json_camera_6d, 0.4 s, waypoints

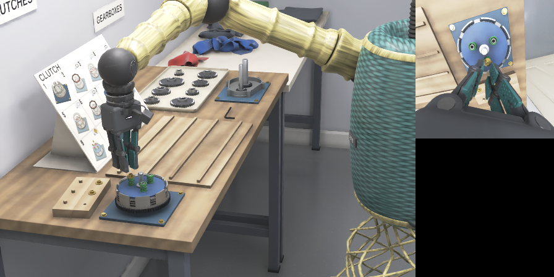R -195 53 1633, 3 92 39, -73 28 -62, 15. Base. Camera 793, -3 -92 -39
{"arm": {"position": [-0.195, 0.053, 1.633], "rotation": [0.679, 0.268, -0.683, -0.733, 0.281, -0.619], "gripper": 0.015}, "base": [0.000, 0.000, 0.000]}

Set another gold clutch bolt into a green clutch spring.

{"arm": {"position": [-0.223, 0.039, 1.657], "rotation": [0.635, 0.285, -0.718, -0.772, 0.264, -0.578], "gripper": 0.020}, "base": [0.000, 0.000, 0.000]}
